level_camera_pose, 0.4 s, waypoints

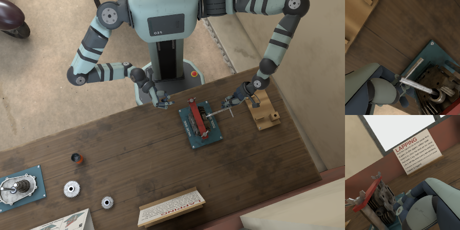R -28 1234 457, 97 17 -16, -16 1 -99, 0, tips 17 37 67, 15 40 104, 5 37 62, -8 34 55. L 191 1207 429, -91 29 -29, -26 -96 -14, 0, tips 12 -52 97, 18 -36 103, 4 -25 95, -9 -37 46. Base. Camera 1335, -2 95 31, 100 2 0
R493808364597517484484501401000t500500500i500500500m500500500r500500500 L548802357409529471474404486000t500500500i500500500m500500500r500500500 B500500500

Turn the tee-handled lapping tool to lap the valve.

R493809364597517484484501401000i500499500 L549800355409529470513451414000t507480484i496515491m500501499r500501500
